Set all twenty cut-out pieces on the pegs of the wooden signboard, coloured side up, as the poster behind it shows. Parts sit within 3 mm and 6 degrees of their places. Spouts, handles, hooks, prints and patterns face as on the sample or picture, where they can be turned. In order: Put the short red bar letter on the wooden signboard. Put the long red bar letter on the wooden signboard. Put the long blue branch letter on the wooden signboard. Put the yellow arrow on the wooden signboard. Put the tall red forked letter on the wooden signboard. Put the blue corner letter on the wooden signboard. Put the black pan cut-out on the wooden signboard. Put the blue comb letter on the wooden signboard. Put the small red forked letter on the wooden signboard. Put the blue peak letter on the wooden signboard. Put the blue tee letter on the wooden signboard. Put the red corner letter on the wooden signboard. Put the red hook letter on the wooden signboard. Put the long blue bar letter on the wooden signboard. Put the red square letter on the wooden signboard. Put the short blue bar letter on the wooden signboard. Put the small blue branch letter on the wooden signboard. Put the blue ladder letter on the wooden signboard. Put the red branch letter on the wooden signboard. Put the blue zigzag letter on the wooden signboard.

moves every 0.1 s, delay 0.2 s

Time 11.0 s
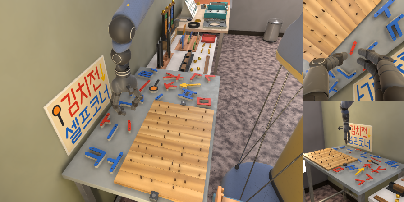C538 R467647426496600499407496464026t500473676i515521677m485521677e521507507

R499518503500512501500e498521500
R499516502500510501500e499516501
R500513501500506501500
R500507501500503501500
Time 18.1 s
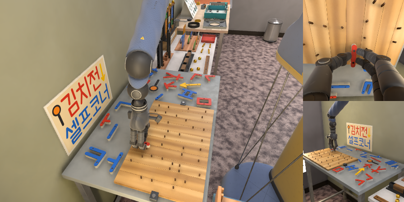C538 R484663393498600494470494405010t500484676i515516678m485516678e517514482

hold
R501499499
R502501498
R503502498
R502502498
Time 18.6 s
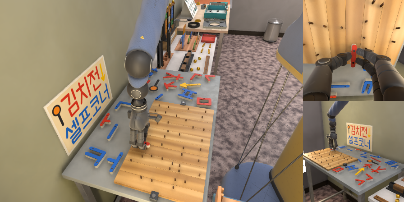C538 R484663392498600494470494405010t500484676i515516678m485516678e517514482

R501502499
R501503499
R501503499
R501504499
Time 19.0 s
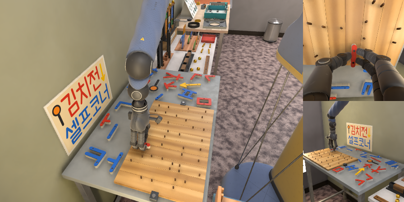C538 R484665392498600494470494405010t500484676i515516678m485516678e516516482

R502504499
R502504499
R501504499
R501503499
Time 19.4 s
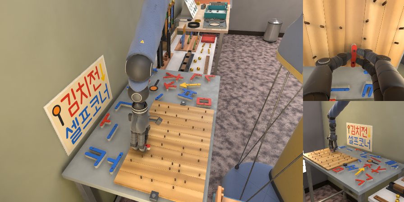C538 R484667392498600494470494405010t500484676i515516678m485516678e516517481

R501502499
hold
hold
R501499499
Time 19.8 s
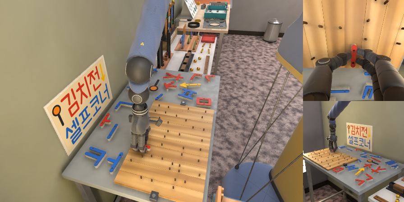C538 R484668392498600494470494405009t500484676i515516677m485516677e516518481

hold
hold
hold
hold
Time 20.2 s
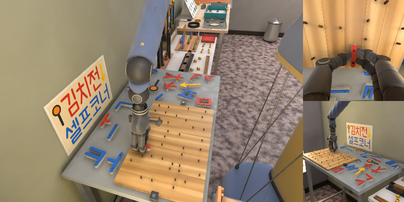C538 R484668392498600494470494405009t500484676i515516677m485516677e516518481

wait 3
Rt500510497i500491497
Rt500504499i500496499m500496499
Rt500499500i500501500m500501500
R501499499t500499500i500502500m500502500
Rt500498500i500503500m500502500
Ri500502500
Ri500501500m500501500
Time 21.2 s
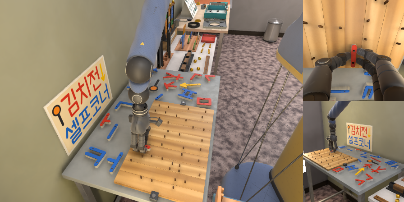C538 R484668392498600494470494405014t500481676i515518678m485518678e516518481

hold
Rt500499500
R501494499
R501488500
R501485506500497499500t500499500m500501500
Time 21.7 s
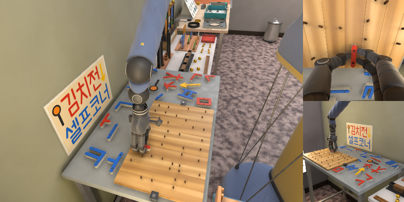C538 R484667392498600494470494405016t500480676i515519678m485519678e516518481

R501484514500494499500i500501500
R501486528501491500500t500499500e504483522
R501489542501486500500t500499500m500501500e506481530
R500493553500482500500e508484538
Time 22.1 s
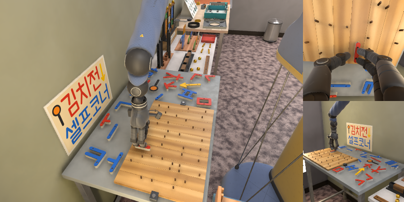C538 R484662399499600494478494403018t500480676i515520678m485520678e517512488

R500497558500480500500e510490544
R501499560500480499500e512511553
R501499560501480499500t500499500e515517558
R501500560501480500500e517513553
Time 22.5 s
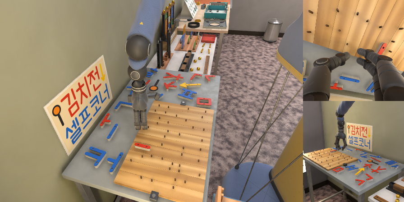C538 R483660427501600494511494401019t500479676i515520678m485520678e521508508

R501499559500480500500e519507549
R501498559500479500500e520509546
R501498560501479500500e521509544
R501499560501480500500e522508541
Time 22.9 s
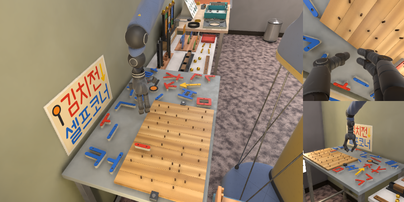C538 R482660454502600494541494409020t500478676i515520678m485520678e529512532

R501499560501480500500e524509541
R501499559501480500500e522505535
R500498560501480500500e524508535
R501499559501480500500
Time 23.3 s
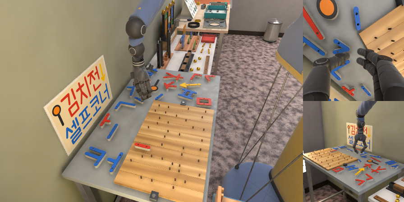C538 R481660478503600495564494423020t500478676i515520678m485520678e539514551

R502502557501480500500e523509530
R500502551500482501500e520511524
R501506543500485500500e514510516
R500506530501489500500e507506508
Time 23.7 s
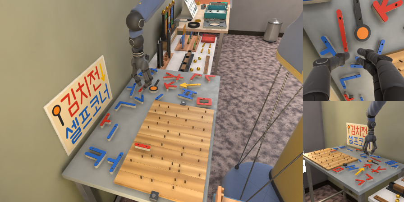C538 R480661503504600496583494445020t500478676i515520678m485520678e549517565

R500505516501494500500e502503503
R501503507501497500500
hold
hold
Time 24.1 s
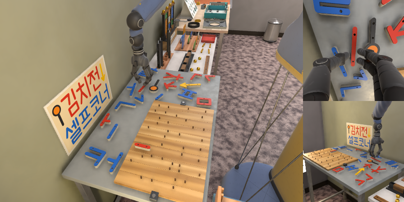C538 R480664513505600497589494455020t500478676i515520678m485520678e552518567

R503504499t500499500i500502500m500502500
R504510499500501501500
R504513499
R503512499
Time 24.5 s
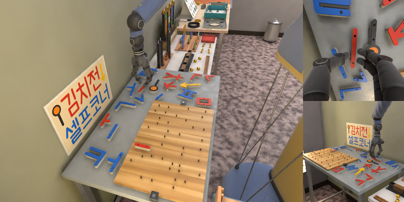C538 R481667513505600497589495455021t500477676i515521678m485521678e552519568

R501510499
R500506499
R501502499
hold
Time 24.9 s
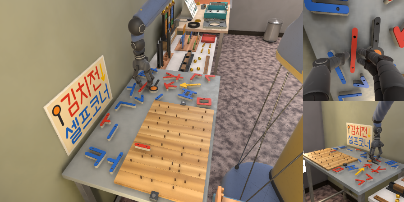C538 R481672513504600497589495455022t500477676i515522678m485522678e551523567

hold
hold
Rt500503500i500496500m500496500
Rt500504500
Rt500504500i500495500m500496500
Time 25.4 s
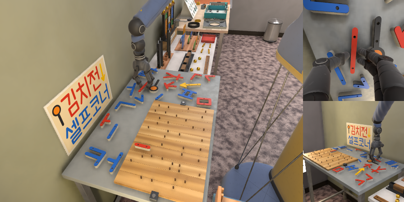C538 R481672513504600497589495455021t500478676i515521678m485521678e551523567

Rt500504500i500495500m500495500
Rt500504500i500495500
Rt500499500i500501500m500495500
Rt500503499i500498499m500498499
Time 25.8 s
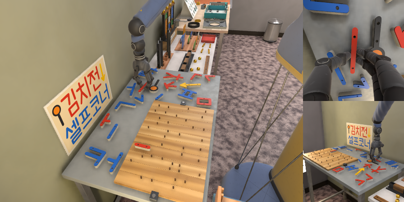C538 R481672513504600497589495455012t500482677i515516678m485517678e551523567

Rt500508497i500494498m500495498
Rt500514494i500490496m500492496
Ri500490496m500491496
R501497499t500513495i500490496m500490496
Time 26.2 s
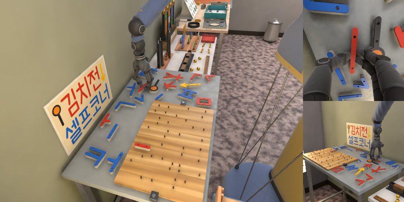C538 R481672513504600497589495455010t500483676i515515678m485515678e551523567

R501489499
R501480498
R502475490500504500500e500490499
R504474479500508500500e497489496
